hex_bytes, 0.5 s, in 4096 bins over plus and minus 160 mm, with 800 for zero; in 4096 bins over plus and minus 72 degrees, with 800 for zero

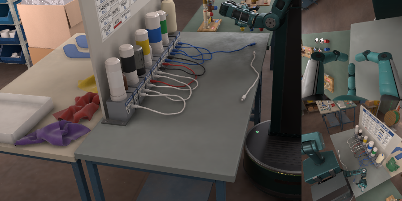R 477 790 2100, 46 82 35, -64 57 -51, 21, tips 0 -19 136, 16 9 136, -17 10 137. Base. Camera 850, -6 50 86, 99 12 0

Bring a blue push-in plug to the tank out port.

800800800800800800DC1800800800800800800800800800C927F57E1
